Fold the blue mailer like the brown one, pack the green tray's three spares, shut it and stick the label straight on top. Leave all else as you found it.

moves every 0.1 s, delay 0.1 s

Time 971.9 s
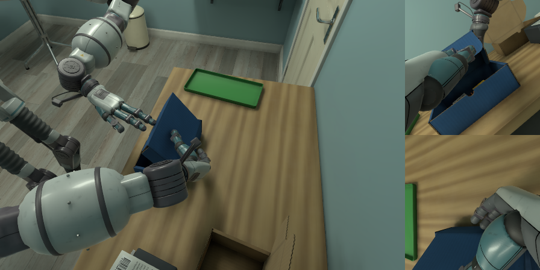C551 R486656362474534590566575491092t524501654i530613654m506614654e374606278 L435663385543587477423549542035t572372592i537323619m506310625e416612521

R493504501496498488500t491503499 L494517501e498504498
R494505500497499488500 L496520496e499508493
R494504501498500489500t491501499 L497522491e500512488
R494506501498500490500 L499520492m500501501e500510489
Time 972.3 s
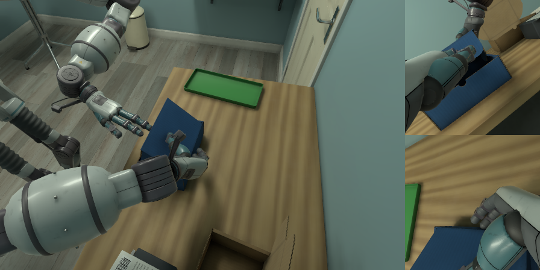C551 R485657362479542588577563489089t520505653i530613654m506615654e369606275 L432671384543587477423549541034t572372592i537323619m504312627e415616519

R494505502498500491500 L501514495m501501501
R493505503498499490500t495498499 L503511498m502501501
R492507504497499488500t496497500 L503511499m503500500
R492508504498500488500t497496500m499496501 L503510499
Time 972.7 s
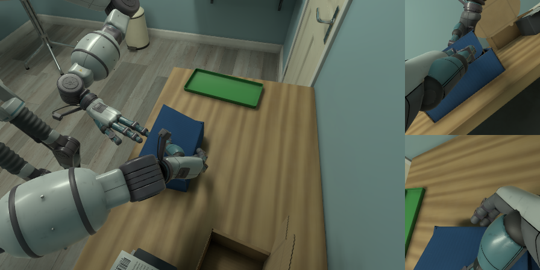C551 R483658362485548586586550487089t519505653i530613654m506616654e364607272 L431676383544587476423550541032t572372592i537323619m505316631e413619518

R492508503498500489500t497496500 L503508499
R493507503498500492500t498496499m499495501 L495501501m502495496
R495507503499500494500t497496499 L485493503m502494494e501497501
R495506503499500495500m499495500 L480483505m501493493e502495501
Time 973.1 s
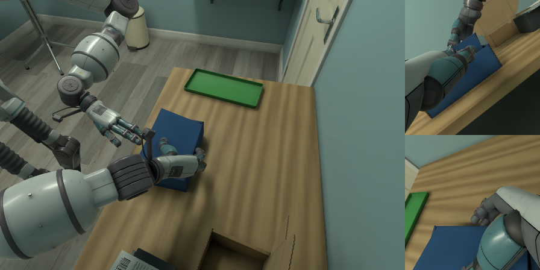C551 R482659363492552585591539485092t520501653i530613654m506615655e360609270 L428677383542588477423548541033t572372592i537323619m508314630e412620518

R495505502499500494500t497498500m499496500 L481475505m500493492e503494502
R496504501499500492500t498501500 L486475503m499498498
R495506501498500491500t499502500 L492479502501500500500m499501501
R496506501498500490500 L496486501m499502502
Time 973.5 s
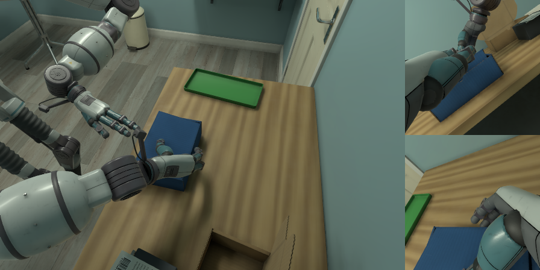C551 R480661363497554584595529485092t519500653i530613654m505612655e356610268 L421667385542588477422547542036t572372592i537323619m507309625e413618519

R496506501498500489500t499502500m500499500 L499491500
R496506501498500490500t500502501
R497505501498500491500t500502501m500500499
R497505501498500492500
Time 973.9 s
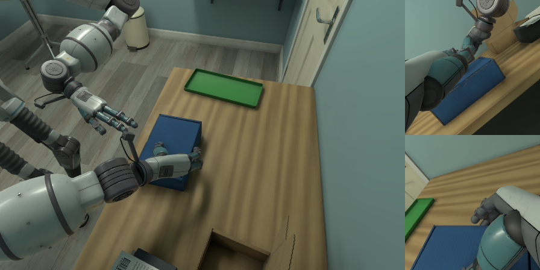C551 R479663363505557582598515484091t520501653i530613654m505612654e352613268 L421665385542588478422547542035t572372592i537323619m507310626e414618519

R497504501499500493500t500502500m500501500
R498504501499500495500e496500499 L500500500
R499504501
Rt495502499
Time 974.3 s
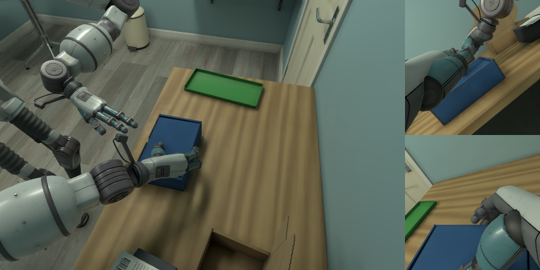C551 R479663363508558581598508485091t524502654i530613654m505614654e351613267 L421665385542588478422547542035t572372592i537323619m507310626e414618519

hold
R500502500i500498500m501499500 L502500501
R500485496499501499500t496505500i500495500 L515495510504507501500
R499463490t497508500i500492500 L532490521508515502500e507446539
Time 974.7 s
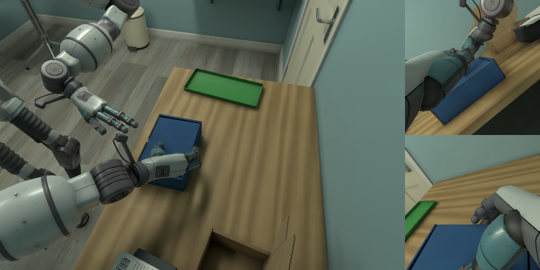C551 R478662363508558581598509484088t522504653i530611654m506613654e350612266 L423665386540589479424546546035t572372592i537323620m506310626e414615522

R489453478494504499500t500510500i500490500m499500500 L543485528509520502500e505429549
R476464467487507500500t500511500i500489500m500501500 L545486530510521503500e499430546
R465476460483509500500t500511500i500489500 L544486530510521503500e495434539
R462480457481510500500t500511500i500489500 L544484529510520503500e493439532
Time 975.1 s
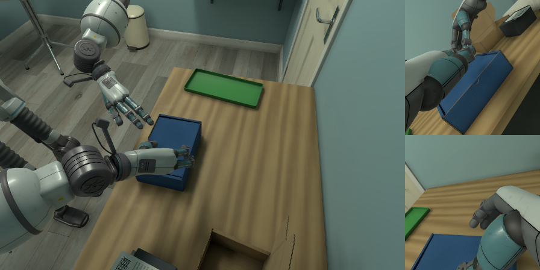C551 R470646350516570570596504474069t521516653i530598655m506614654e340602257 L441659398533593482441535572035t572372592i537323620m506310626e415586539

R463487458481510500500t500509500i500495500 L542486528509519503500e491453524
R466489461482510501500t500508500i500495500 L540487526508518503500e493462517
R469491466483509501500t500499500i500498500m500498500 L536489524507517503500e498465509
R474491470485507501500t501506499i500492499m500494500 L532488520506514502500e502466503
